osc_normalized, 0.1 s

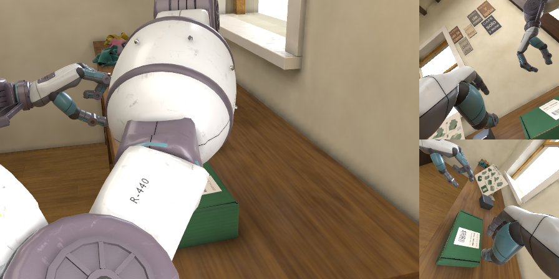R 649 -107 238, 13 -4 -99, 55 83 4, 36, tips 21 30 153, 30 86 154, 6 86 154. L 578 161 225, 79 -22 -57, -55 16 -82, 38, tips 21 -18 153, 21 -98 155, 9 -54 93. Base. Camera 248 -772 535, 50 78 -38, 84 -54 -1

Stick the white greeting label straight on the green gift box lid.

done
